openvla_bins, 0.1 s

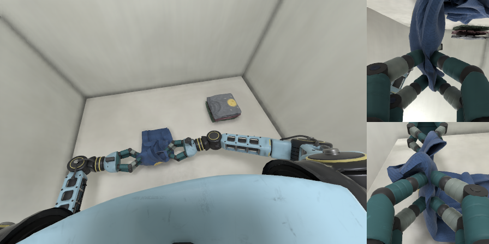R -68 147 577, -95 29 12, -19 -82 53, 0, tips 17 -6 131, 19 9 132, -19 9 132, -19 -6 132. L -206 171 562, 95 -4 31, -21 -82 53, 0, tips 17 6 131, 19 -10 129, -19 -4 131, -19 11 131. Base. Camera 1481, 0 -50 -87

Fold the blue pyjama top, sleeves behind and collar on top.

128 125 130 116 132 130 0 128 128 128 128 128 128 128 128 128 128 128 128 128 126 129 115 128 124 0 128 128 128 128 128 128 128 128 128 128 128 128 128 128 128
